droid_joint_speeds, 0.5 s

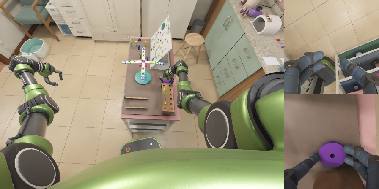R joints 21 28 47 41 -77 82, 603 -347 29, -1 0 -100, -39 -92 1, 45, tips 0 -31 145, 12 31 147, -12 31 147. L joints 29 47 45 37 -85 104, 679 480 209, -7 0 -100, 68 -73 -5, 31, tips 0 25 145, 12 -24 147, -12 -24 147. Torso joints 750. Base. Camera 96 -13 934, 43 -10 -90, -22 -98 0

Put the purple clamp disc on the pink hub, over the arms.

[0.00, -0.07, 0.27, -0.02, -0.15, 0.13, 0.76, 0.000, 0.000, 0.000, 0.000, 0.000, 0.000, 0.000, 0.000, 0.000, 0.00, 0.00, 0.00, 0.00, 0.00, 0.00, 0.75, 0.000, 0.000, 0.000, 0.000, 0.000, 0.000, 0.000, 0.000, 0.000, 0.000, 0.000, 0.000, 0.000]
